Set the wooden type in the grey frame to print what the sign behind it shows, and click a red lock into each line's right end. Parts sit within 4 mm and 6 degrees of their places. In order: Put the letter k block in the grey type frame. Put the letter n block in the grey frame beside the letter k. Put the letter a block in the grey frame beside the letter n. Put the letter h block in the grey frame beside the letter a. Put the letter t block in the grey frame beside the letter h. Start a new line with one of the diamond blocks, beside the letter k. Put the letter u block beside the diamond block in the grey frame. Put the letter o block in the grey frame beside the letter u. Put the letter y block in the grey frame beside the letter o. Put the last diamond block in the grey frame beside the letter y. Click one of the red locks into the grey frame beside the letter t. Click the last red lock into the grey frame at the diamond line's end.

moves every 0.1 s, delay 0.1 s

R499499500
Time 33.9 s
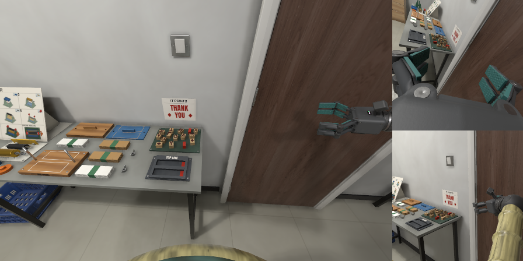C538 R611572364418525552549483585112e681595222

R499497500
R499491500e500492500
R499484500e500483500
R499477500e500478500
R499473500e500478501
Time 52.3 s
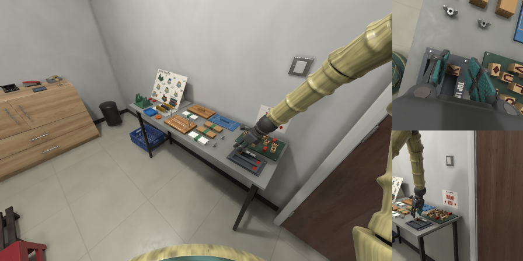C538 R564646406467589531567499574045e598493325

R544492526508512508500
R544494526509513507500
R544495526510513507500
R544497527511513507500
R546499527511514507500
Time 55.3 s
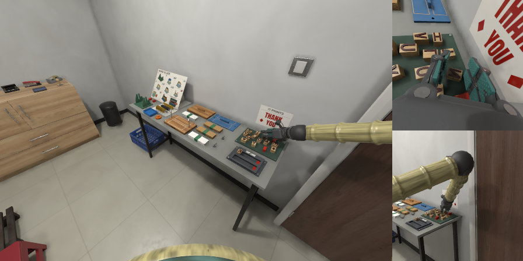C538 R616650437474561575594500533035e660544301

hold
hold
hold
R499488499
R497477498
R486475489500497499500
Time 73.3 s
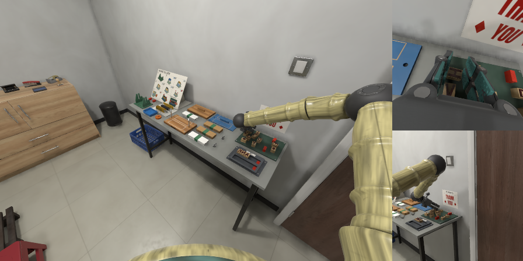C538 R594650453557562554569500428032e622547343

R497476489500494500500
R494484480500488499500
R493491476499484499500
R493494477499482499500
R493496477499481499500
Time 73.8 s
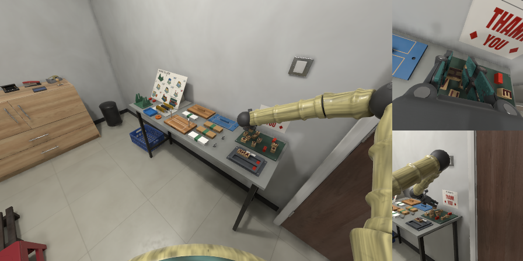C538 R592641446548562562580499440032e631540334

R494498476499481499500
R494498477499481499500
R494499478499481498500
R493498478500481498500
R493498478500481499500
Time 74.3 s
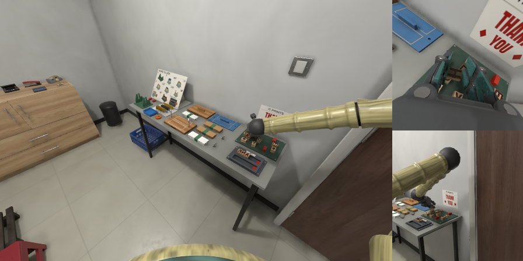C538 R588640433525562574596496471032e645539319

R493499477500481499500
R494499477500480499500
R494500478500480499500
R494500478499481499500
R494500478500481498500e515499474
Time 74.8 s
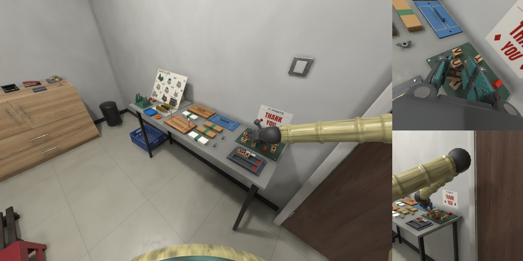C538 R585639421499561579600493507032e658541303

R493500477500481498500e513497475
R494500477500481499500e511496476
R494501476500481499500
R494501476500481499500
R493501476500481499500
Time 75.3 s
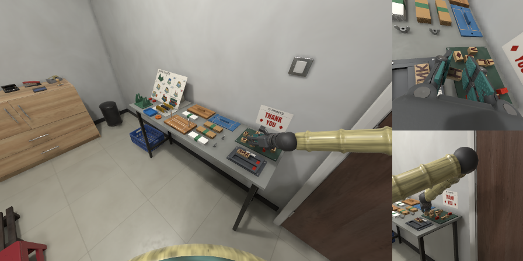C538 R581640408473561574591491541032e665540290

R493502476500481499500
R494503475500481498500
R494504477501483499500
R494504480500487499500
R496506484500492499500
